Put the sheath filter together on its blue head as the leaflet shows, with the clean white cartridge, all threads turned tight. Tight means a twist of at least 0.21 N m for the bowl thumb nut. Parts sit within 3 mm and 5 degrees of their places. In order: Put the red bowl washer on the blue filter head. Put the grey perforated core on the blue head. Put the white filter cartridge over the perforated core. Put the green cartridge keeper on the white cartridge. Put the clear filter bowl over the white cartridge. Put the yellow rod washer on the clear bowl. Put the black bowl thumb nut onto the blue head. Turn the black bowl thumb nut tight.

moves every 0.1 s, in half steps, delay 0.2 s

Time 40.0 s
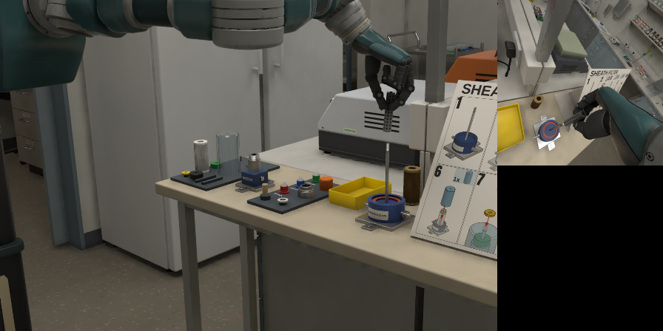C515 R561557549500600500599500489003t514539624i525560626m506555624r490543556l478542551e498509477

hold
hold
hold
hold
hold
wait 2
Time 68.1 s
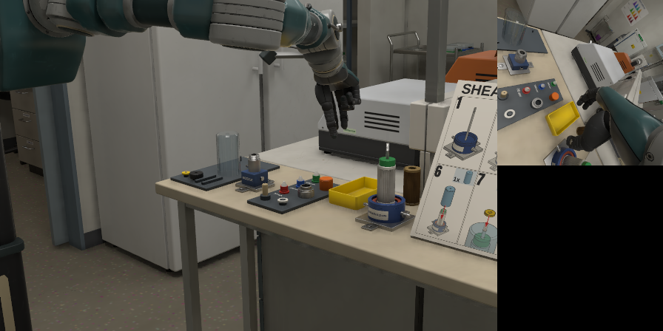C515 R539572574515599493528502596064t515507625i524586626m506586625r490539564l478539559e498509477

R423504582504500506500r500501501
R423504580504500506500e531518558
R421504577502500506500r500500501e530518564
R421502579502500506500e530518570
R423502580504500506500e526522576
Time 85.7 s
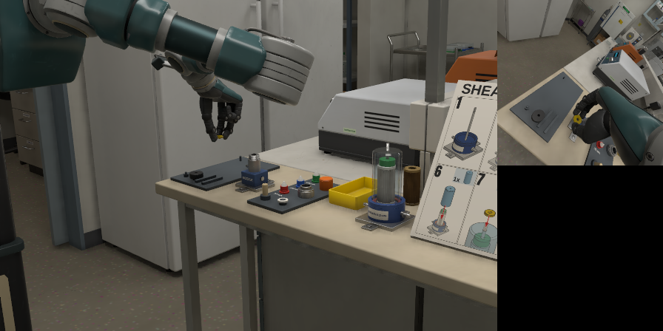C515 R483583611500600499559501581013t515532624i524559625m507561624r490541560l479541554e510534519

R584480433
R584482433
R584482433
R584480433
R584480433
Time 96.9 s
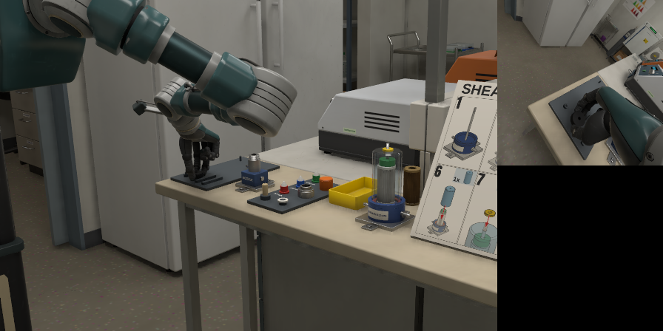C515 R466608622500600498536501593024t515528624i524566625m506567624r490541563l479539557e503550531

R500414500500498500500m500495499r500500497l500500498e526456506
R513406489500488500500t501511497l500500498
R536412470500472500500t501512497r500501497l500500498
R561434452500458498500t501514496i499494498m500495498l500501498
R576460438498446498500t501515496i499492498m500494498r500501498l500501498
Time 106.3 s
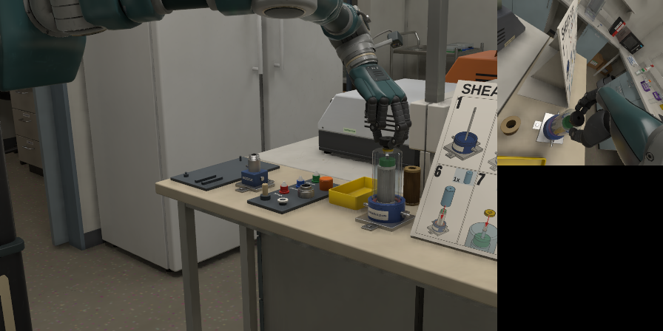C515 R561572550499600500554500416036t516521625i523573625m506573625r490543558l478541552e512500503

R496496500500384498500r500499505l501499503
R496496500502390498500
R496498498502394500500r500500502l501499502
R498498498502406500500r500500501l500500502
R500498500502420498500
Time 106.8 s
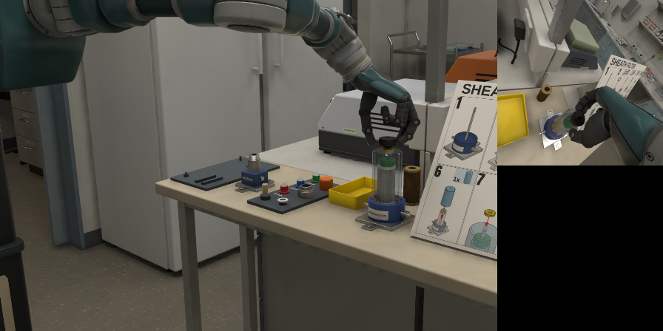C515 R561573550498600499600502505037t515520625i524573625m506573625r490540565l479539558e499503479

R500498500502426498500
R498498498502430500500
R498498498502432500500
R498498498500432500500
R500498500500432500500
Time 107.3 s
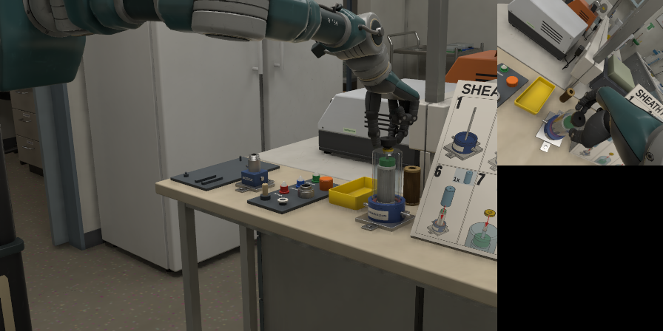C515 R561573550499600499571501570037t515520625i524573625m506573625r490540566l479539559e493505471

R498498500500428500500
R498498502502424500500
R498496502502418500500
R496498502500404500500
R496500502500390498500
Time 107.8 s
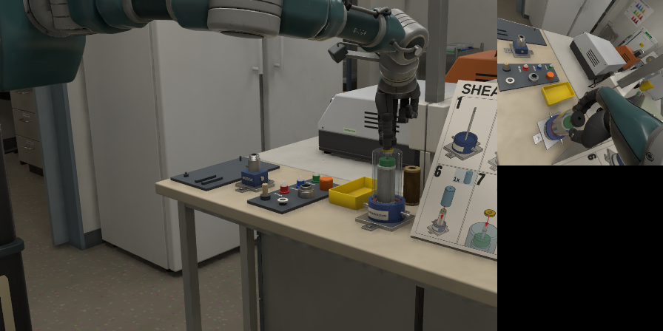C515 R562572550499600500512500599037t515520625i524573625m506573625r490540566l479539559e497505476

R496500502500384500500e561506614
R496500502500382500500
R496496502500384500500
R494500500498384500500e532506628
R494498500496384500500
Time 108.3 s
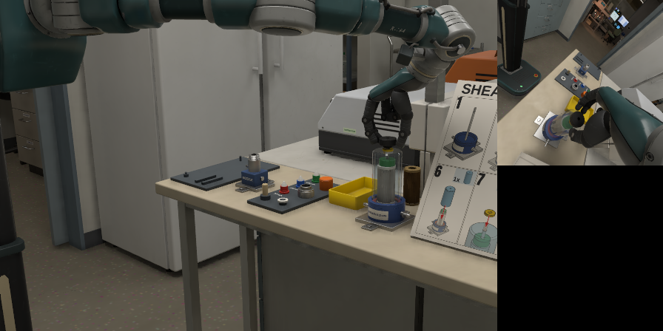C515 R562572550501600502422499563037t515520625i524573625m506573625r490540566l479539559e511506500

R496496500496390500500
R494498498496412500500
R494498496496438498500
R496498496498468498500
Re503498520
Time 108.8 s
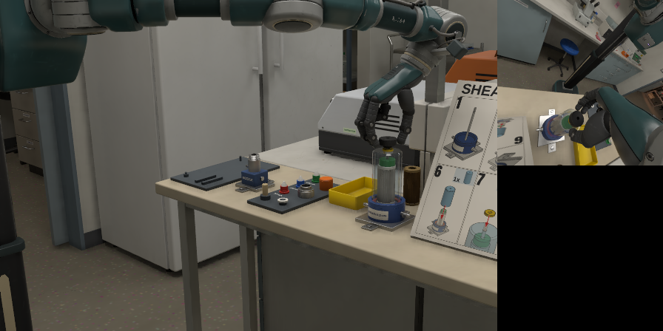C515 R562572551499600502403500476037t515520625i524573625m506573625r490540566l479539559e516507523

hold
hold
Rt500504500i500496500m500497500
Rt500510500i500491500m500491500
Rt499512500i500488500m500489500
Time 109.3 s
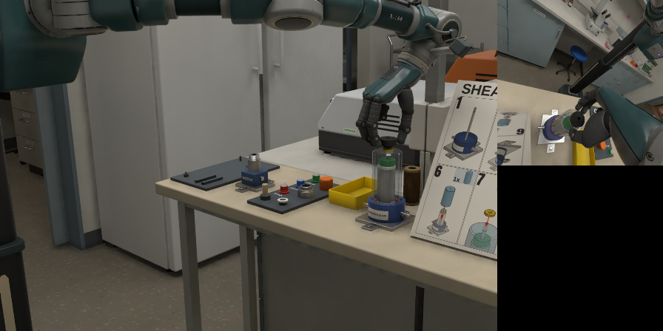C515 R562572550499600501405500468037t515520625i524573625m506573625r490540566l479539559e516506524

R494498500500502500500t500503499i500499500m500499500
R494498500500522500500t501510497i499498499m500499499r500500498l500501499
R496498500500548500500t502519494i499494497m499495497r500500497l501500497
R494498500500576500500t502522493i499491497m499492496l501501497e497506478
R492498500500598500500i499490497r500500497
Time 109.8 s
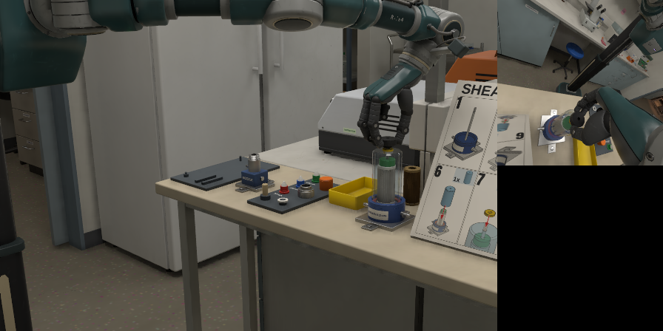C515 R562572550500600501402500478025t515527624i524567625m507567625r490540565l478539559e516506524

R492496500500608500500t502522493i498489497m500490497r500500497l501500498
R492496500500612500500l500500498
R494496500500612498500r500500497l500500498e469490388
R494496500502612498500
R494496500502612498500t504522493r500501497l500501498
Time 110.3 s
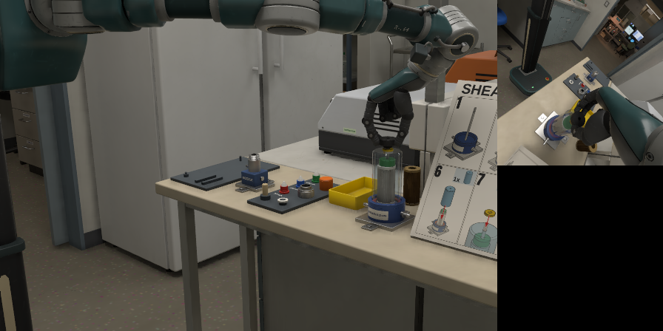C515 R562572550500600500424500565023t514528624i524566625m506566625r490540561l479540555e513507506

R494496500502610500500
R494496500502600498500
R494496500500590498500r500501498l500501498
R494496502500584498500
R494496502500576498500
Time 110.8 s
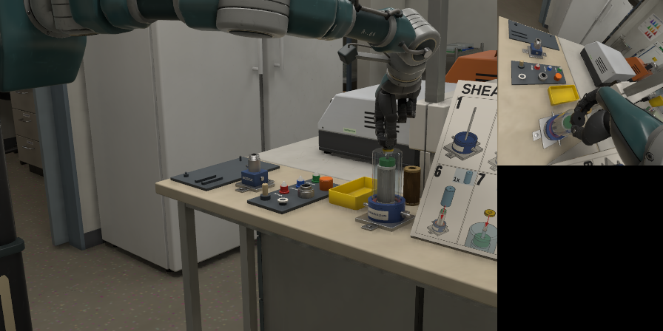C515 R562573550499600500510500599023t514528624i524566625m506567625r490541558l478541552e500505479

R494496502500570498500r500502499
R494496502500568498500
R494496502500570498500
R494496502500570498500
R494496502500570498500
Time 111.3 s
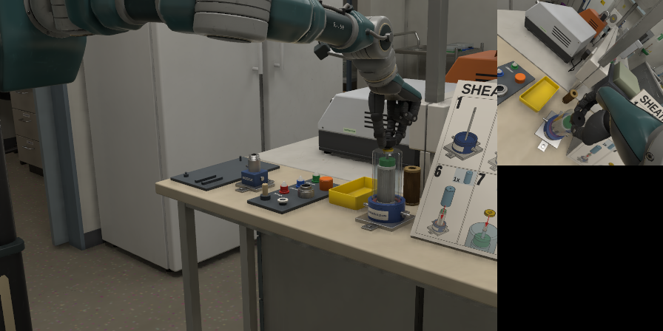C515 R562573549499600500571501570023t515529624i524566625m506567625r490543556l478541551e493506471

R494496504500578500500e521494521
R494496504500588500500
R496496504498596500500
R496496504498604500500
R496496502498610500500
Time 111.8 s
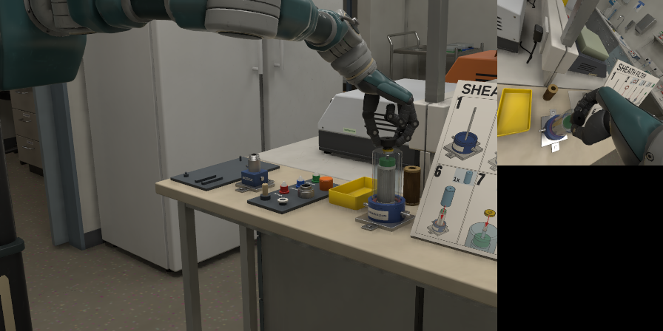C515 R561573549498600501600502504023t515529624i524567625m506567625r490543556l478541551e496505475

R496496502498612500500
R496496502496612500500
R496496502498610500500
R496496502498610500500
R496496500498612502500
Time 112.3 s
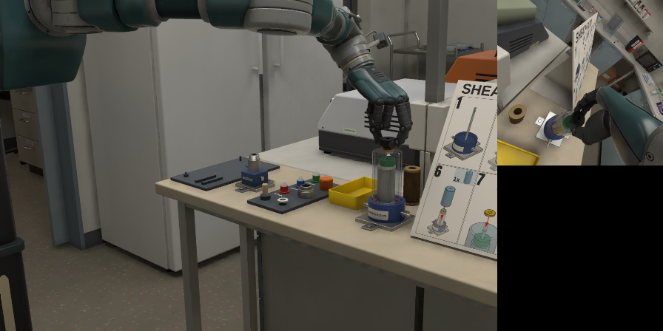C515 R561573550499600500557501418023t516529624i524567625m506567625r490543556l478541551e509506496

R496498500500612502500
R496498500500610500500e516478573
R494498500498594500500e512458565
R496496500498574500500e507472549
R496496500500546500500
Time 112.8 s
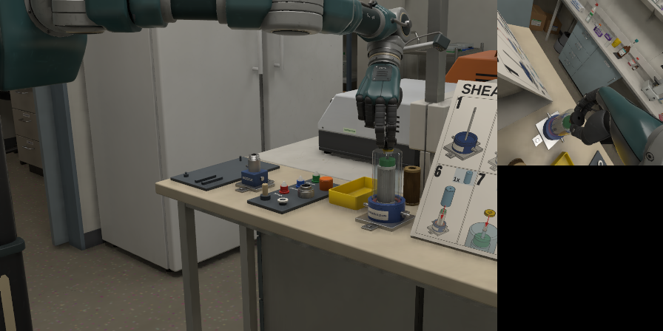C515 R562572550499600500461500408023t517528624i524566625m506566625r490543556l478541551e515508516

hold
hold
R494498500500500500500t501520493
Rt500510498i499495499m500495499
R494498500500496500500t500499500i500501500m500501500e502496504
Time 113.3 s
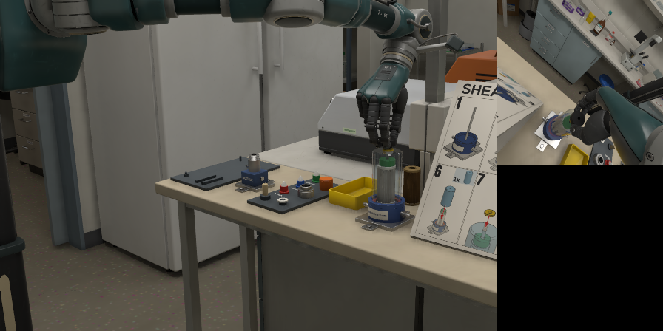C515 R562572550499600500437500423023t517528624i524566625m506566625r490543556l478541551e516505522

R494498500500476500500e498490500
R494498500500452500500t500499500i500502500m500502500
R496496500500422500500t499499500i500502500m500503500
R496498500500400498500t499498500i500503500m500504500
R496498500500392498500t498495500i500505500m500504500r500499502l500499501e487478441
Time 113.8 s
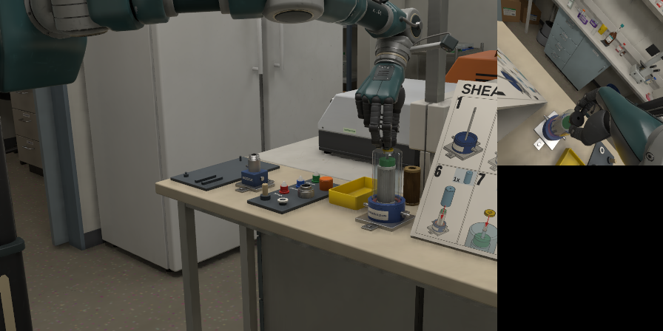C515 R562572550499600500457500410028t518525625i524568625m506568625r490543556l478541551e515503520

R496498500500390500500m500503500r500498506l501498505
R496498500500390500500i500502500r500498505l500499504
R496498500500390500500m500501500r500497505l500499503e473492418
R496498500500390500500r500498503l500500502
R496498502500390500500r500499503
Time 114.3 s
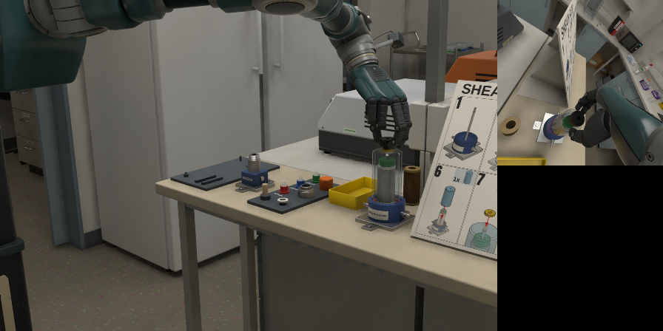C515 R561573549499600500553500415037t516520625i524573625m506573625r490541561l478540555e512498504

R496498500500390498500l501500502
R496496498502392498500r500500502
R496498498502398500500r500501502l500500502
R498498498502404500500
R498498498502414500500l500500502
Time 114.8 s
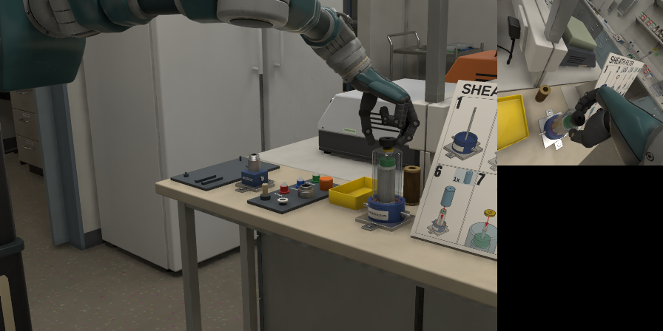C515 R561573549499600499600501500038t515520625i524573625m506573625r491539565l479539557e500502480

R498498498502424498500
R500498498502430500500
R500498498502432500500
R500498498500434500500
R498498500500434500500
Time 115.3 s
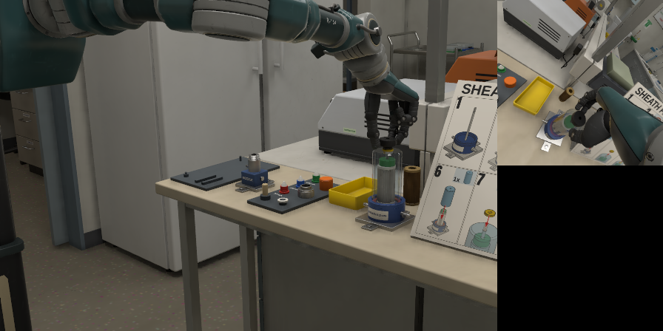C515 R561573549499600499573501568038t515520625i524573625m506573625r490540566l479539560e493505471

R498498500500432500500
R498498500500424500500
R498496502502418500500
R496496502502408500500
R496498502500398500500
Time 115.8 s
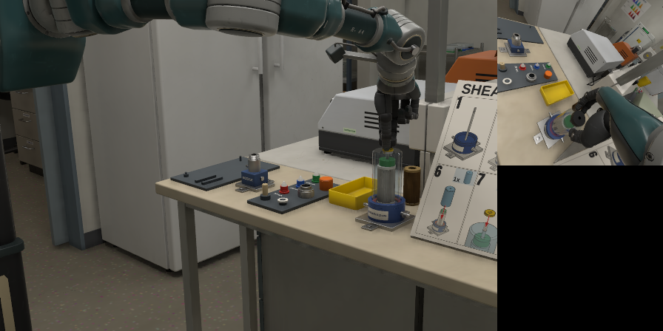C515 R562573549499600500517501599038t515520625i524573625m506573625r490540566l479539560e497504476

R496500502500392500500
R496500502500388500500
R496500502500388500500
R494500502498388500500
R494498500496388500500e529506622
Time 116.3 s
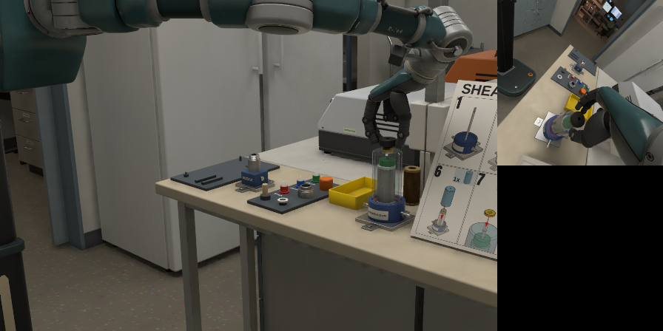C515 R562572550500600502429499570038t515520625i524573625m506573625r490540566l479539560e510506497

R494498500496388500500
R496496500498402500500
R494498498496422500500
R496498496496450498500
R496498498498478500500e501494520
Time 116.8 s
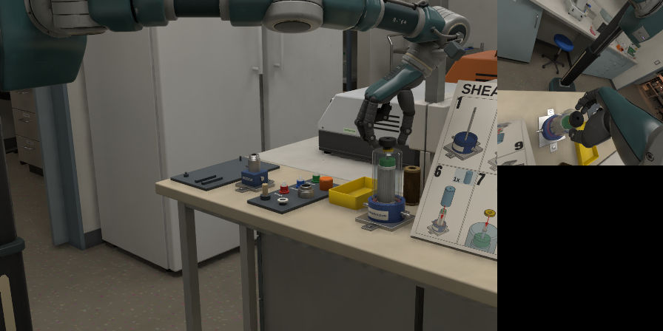C515 R562572551499600503401500483038t515520625i524573625m506573625r490540566l479539560e516507522

hold
hold
hold
Rt500507500i500494500m500495500
Rt500512500i500489500m500489500
R494498500t500512500i500488500m500488500
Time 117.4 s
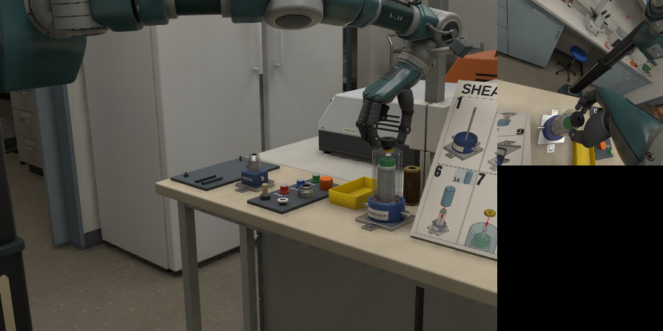C515 R562572550499600501405500468038t515520625i524573625m506573625r490540566l479539560e516505525

R494498500500502498500t500505498i500499499m500499499
R494498500500522498500t501513495i499498498m500498497r500500497l500500498
R494500500500548500500t502522492i498494497m499494496
R494498498500576500500t502522493i498492498r500500497l501500497
R492496498500598500500t503522493i499490497m500492497r500500497
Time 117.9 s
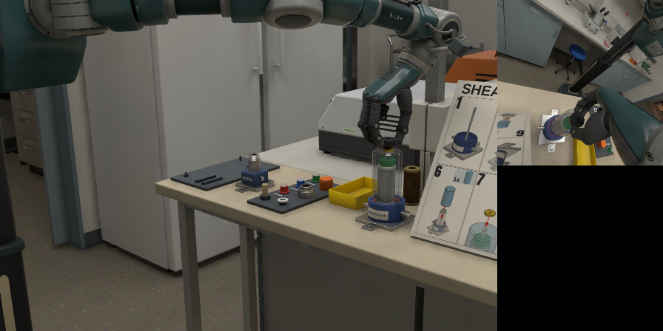C515 R562572550500600501403500474026t515526624i524566625m506566625r490540565l479539559e516505524

R492496498500610500500l501501498e487502421
R492496498500612500500r500500497l500500498e480490405
R492496500502612498500t504522493i498491498r499500497l500500498e471490390
R492496500502612498500l500500498e457496385
R492494500502612500500r500501497l500501498e450498391
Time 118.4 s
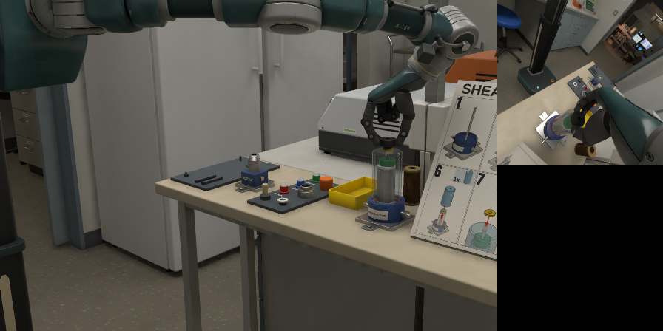C515 R562572550500600500417500556023t514527624i524565624m507566624r491540561l479540555e513506506

R494496500502610500500e446498403
R494496502502602498500t506522493m499491497r500501498l500501498
R492496500500592498500
R494496502500584498500
R494496502502576498500i499490497m500490497r500502499l500501499
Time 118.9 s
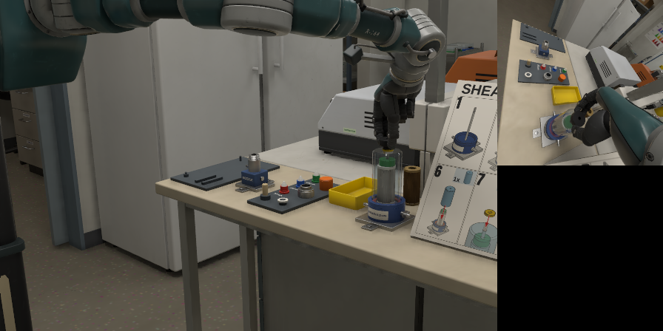C515 R562573550500600500502500600023t513528624i524566625m506567624r490541557l478541552e500505479

R494496502502570498500
R494496502500568500500
R492496504500568500500
R494496504500570498500
R494496504500572498500
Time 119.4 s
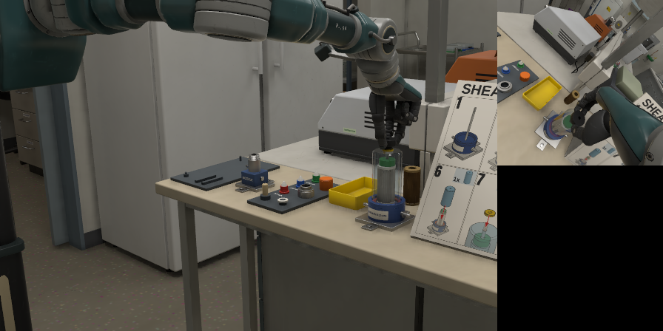C515 R562573549499600499565501576023t515529624i524567625m506567625r490543556l478542551e493505471

R494496504500578500500
R496496504500586500500
R496496504500596498500t504520494i498488497
R496496504500604498500
R496496504500610500500
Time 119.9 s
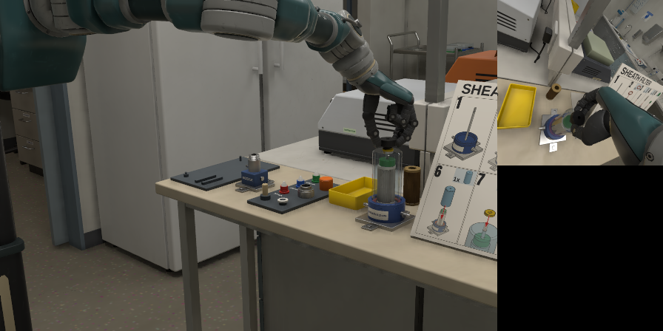C515 R561574549498600500599502515023t515529624i524567625m506567625r490543556l478542551e496505475

R498496504498612500500
R498496504498612500500
R498496502500612500500
R498496500500612500500
R496496500498612502500
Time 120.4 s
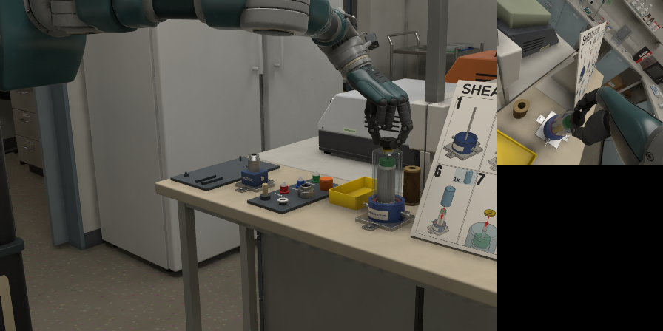C515 R561573550499600500567500426023t516528624i524567625m506566625r490543556l478542551e509506495

R496498500500612502500
R496498500500612500500
R496498500500598500500e512474563
R496498500500576500500
R496496498500548500500
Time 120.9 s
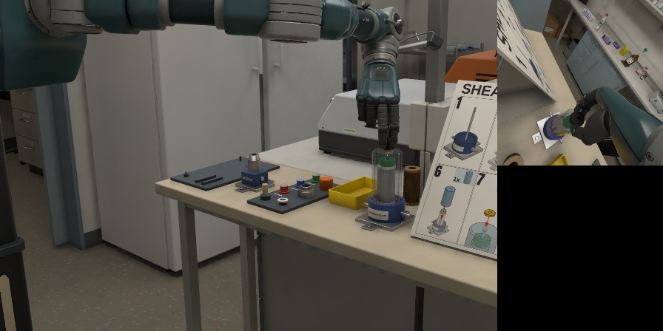C515 R561573550499600501471500404023t516528624i524566625m506566625r490543556l478542551e514512514

R496498498500522500500
hold
hold
Rt501517495i498492497m500494497e503460522
R494498498500496500500t500506499i499497499m500498499e502438528
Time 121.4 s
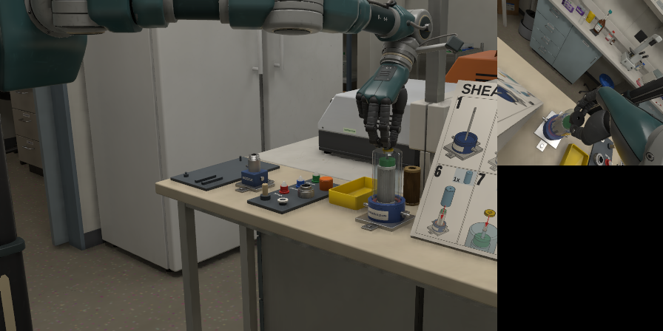C515 R562573550499600501437500423023t517527624i524566625m506565625r490543556l478542551e515508520

R494496500500476500500t500499500i500501500m500501500
R494496500500452500500t500499500i501501500m500502500
R496498500500424500500t500499500i500502500m500502500
R498498500500402500500t500498500i500502500m500503500
R496498502500390500500t499494499i500506500m500506500r500499501l500499501e489474447
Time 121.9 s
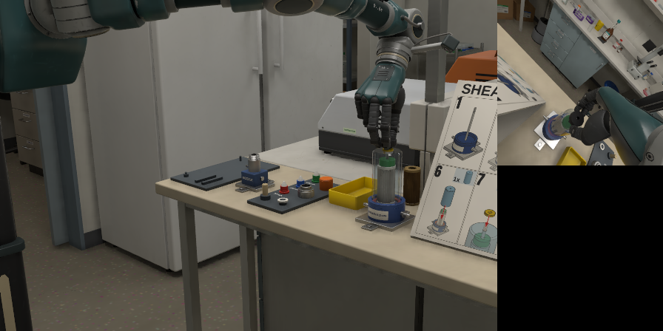C515 R561572550499600500451500413026t517526625i524568625m506566624r490543556l478542551e515499522

R494498500500390500500t499495500i500504500m500506501r500499502l500500503
R494498500500390500500t499497500m500504501r500498506l500499504e481506419
R496498500500390498500r500499504l501498506e474530404
R498498500500390498500t499500500
R498496500500390498500r500500502l500499502
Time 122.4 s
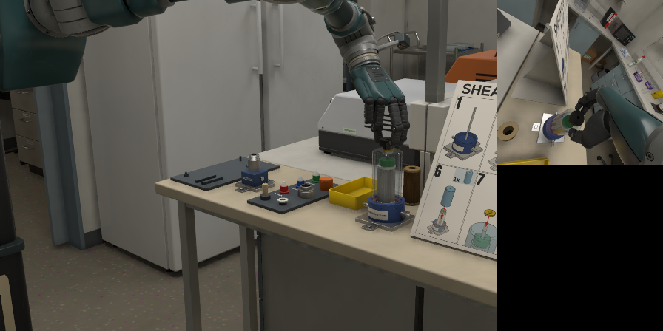C515 R561573550498600499544500410038t516520624i524573625m506573625r490541558l478542553e512495505

R496496500500390498500l500500502
R496498498500392500500r500500502
R496498498502398500500r500500502
R498498498502406500500
R498498498502414500500r499500502l501499501
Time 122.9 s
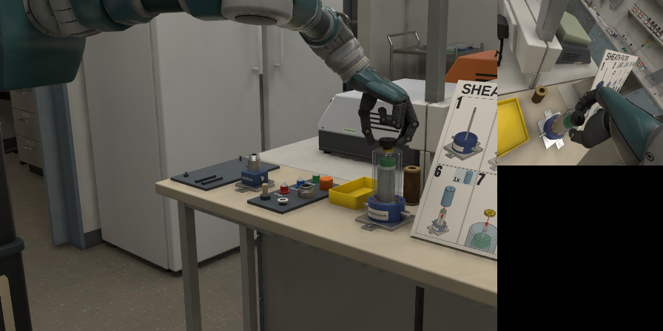C515 R561573549499600498600501490038t515520624i524573625m506573625r490541563l478540559e500502480

R500498498502424500500
R500498498502430500500r500500502
R500498498502432500500
R500498498502434500500
R498498500500434500500
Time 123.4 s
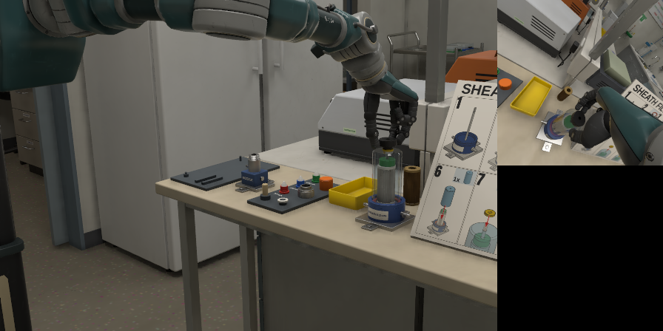C515 R561573549499600499577501563038t515520624i524573625m506573625r490541565l479539560e493505471

R498498500500432500500
R498498500500424500500
R498498502500418500500
R496498502502408500500
R496498502502398500500
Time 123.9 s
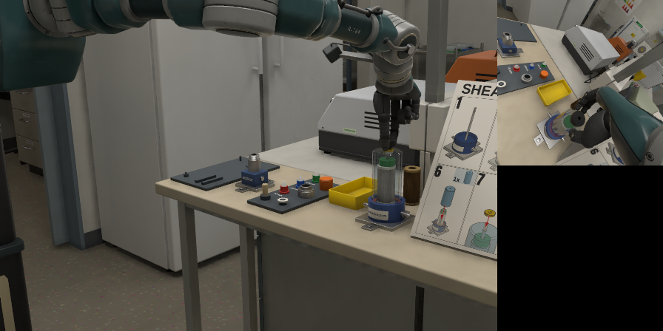C515 R562573549499600499524501597038t515520624i524573625m506573625r490541566l479539560e497504476

R496498502500392500500
R496498502498388500500
R496500502498388500500
R496500502498388500500
R494500500498388500500e529508620
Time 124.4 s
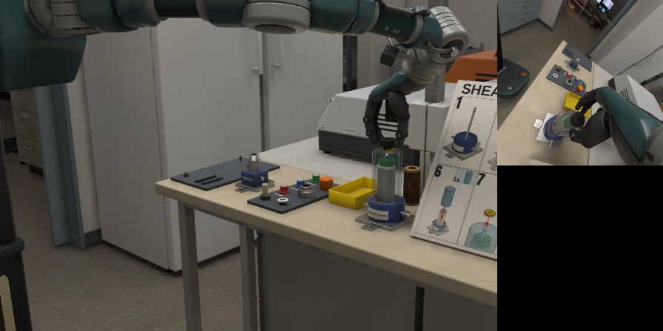C515 R562572550501600501437499577038t515520624i524573625m506573625r490541566l479539560e510505497

R494498500498388500500
R496496500496402500500
R494498498496424500500e505496548
R494498496496450500500
hold
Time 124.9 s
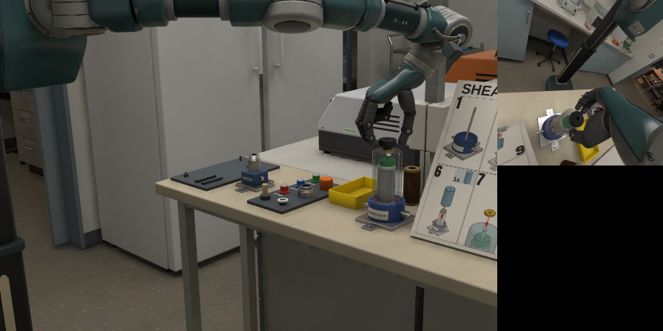C515 R562572551500600503401500490038t515520624i524573625m506573625r490541566l479539560e516507522

R496498500498494498500
hold
hold
Rt500506500i500495500m500494500
R494498500500502500500t500511500i500489500m500489500
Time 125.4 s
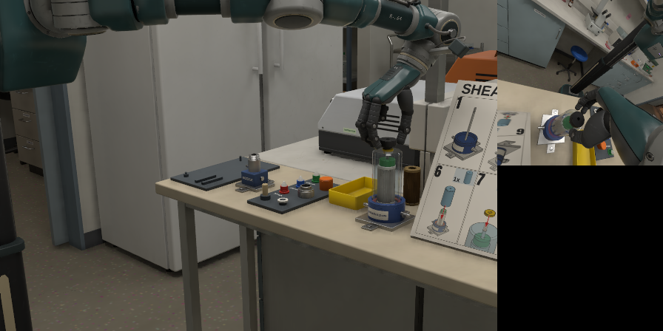C515 R562572550500600501405500468038t515520624i524573625m506573625r490541566l479539560e516505524

R494498500500500500500t500512500i500488500m500488500
R496498498500502500500t500505499i499498499m500498499l500500499
R496498498500522500500t501513496i499497498m500497497r500500497l500500498
R496500498500548500500t502521493i498493497m500493496l501500497
R494498498500576500500t503522492i499491497m500492496r500500497
